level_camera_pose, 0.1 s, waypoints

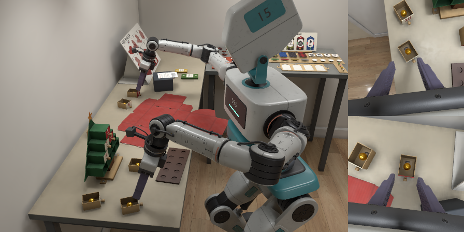R -213 785 1686, -34 94 6, 18 0 98, 56. L -134 744 813, -34 94 5, 14 0 99, 56. Base. Camera 1649, -1 50 86, 100 3 0
R447696672466594506518500598056 L467686453466594505514500599056 B500500500

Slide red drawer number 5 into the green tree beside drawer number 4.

R444705672466594506518500598053 L467686453467594505515500599056
